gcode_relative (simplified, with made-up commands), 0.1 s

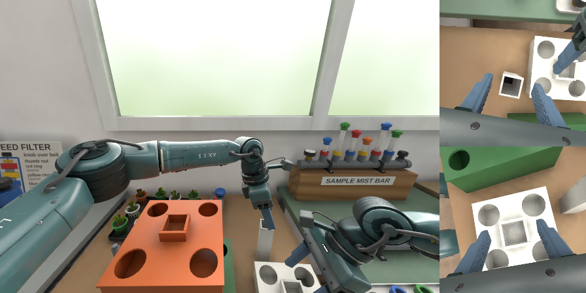R 334 -170 114, 3 50 -87, 100 -6 1, 68. L 465 -141 168, -6 -35 -94, -98 19 0, 59. Base. Head 0 20. Camera 122 0 501, 94 0 -34, 0 -100 0

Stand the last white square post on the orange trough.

T2 G91 G1 X-0.1 Y0.4 Z-8.5
